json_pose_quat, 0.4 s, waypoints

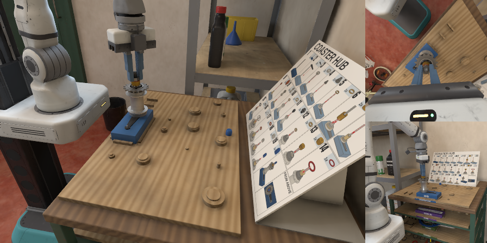R 405 -106 1022, 0 0 -100, 70 72 0, 16. Camera 618 -668 1241, -11 84 -52, 99 16 4
{"arm": {"position": [0.405, -0.106, 1.022], "rotation": [0.000, -0.376, -0.927, 0.000], "gripper": 0.016}}

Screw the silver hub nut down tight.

{"arm": {"rotation": [-0.001, -0.731, -0.682, 0.001], "gripper": 0.010}}
